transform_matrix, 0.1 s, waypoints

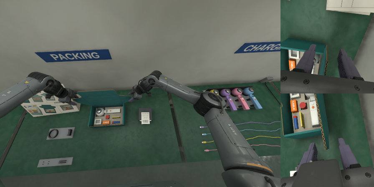R 522 54 219, -1 56 -83, 100 1 0, 50. L 520 487 218, 0 0 -100, 100 0 0, 50. Base. Camera 222 -4 898, 44 -3 -90, -6 -100 0
right matrix: -0.009 1.000 -0.007 0.522 0.831 0.012 0.556 0.054 0.556 -0.001 -0.831 0.219; gripper: 0.050
left matrix: 0.003 1.000 0.004 0.520 1.000 -0.003 -0.003 0.487 -0.003 0.004 -1.000 0.218; gripper: 0.050
base: 0.000 0.000 0.000

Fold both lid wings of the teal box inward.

right matrix: -0.002 1.000 -0.001 0.522 0.827 0.003 0.563 0.058 0.563 0.000 -0.827 0.214
left matrix: 0.003 1.000 0.004 0.520 1.000 -0.003 -0.005 0.487 -0.005 0.004 -1.000 0.212
